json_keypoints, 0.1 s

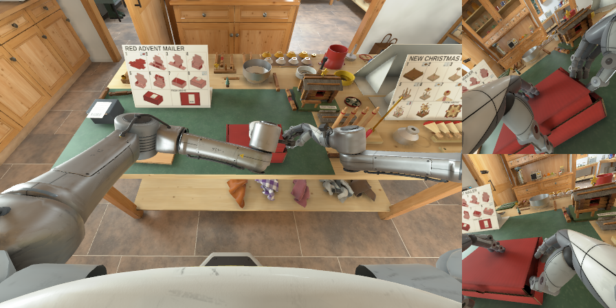R 602 -233 852, 1 71 -70, 98 -14 -13, 40, tips 14 24 133, 25 80 135, 6 80 135, -11 82 132. L 586 -112 859, 11 0 -99, -99 0 -11, 104, tips 9 7 133, 25 -113 135, 7 -116 135, -11 -113 131. Base. Head 0 54. Camera 125 -1 1428, 58 0 -81, 0 -100 0
{"right": {"points": [600.1, -318.8, 936.3, 572.4, -228.8, 856.2, 630.9, -237.4, 848.5], "thumb": [14.3, 24.1, 133.0], "index": [25.0, 80.1, 135.1], "middle": [6.4, 79.7, 135.0], "ring": [-11.4, 82.5, 131.5]}, "left": {"points": [572.7, -112.0, 978.2, 524.2, -112.5, 852.2, 647.2, -112.2, 865.7], "thumb": [9.3, 6.5, 133.5], "index": [24.7, -112.6, 134.5], "middle": [6.8, -115.7, 134.8], "ring": [-11.2, -113.4, 131.1]}, "base": [0.0, 0.0, 0.000], "head": [0.000, 0.949]}

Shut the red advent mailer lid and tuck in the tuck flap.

{"right": {"points": [598.7, -318.1, 925.4, 569.7, -228.9, 844.0, 632.3, -237.9, 836.8], "thumb": [13.4, 21.4, 133.8], "index": [25.0, 81.0, 135.2], "middle": [6.5, 80.6, 135.4], "ring": [-11.4, 82.9, 131.5]}, "left": {"points": [550.4, -113.0, 970.8, 502.4, -113.3, 844.7, 625.3, -113.1, 858.5], "thumb": [8.8, 8.7, 132.9], "index": [24.7, -110.1, 135.9], "middle": [6.9, -109.9, 135.4], "ring": [-11.2, -112.6, 131.9]}, "base": [-0.1, 0.0, 0.000]}
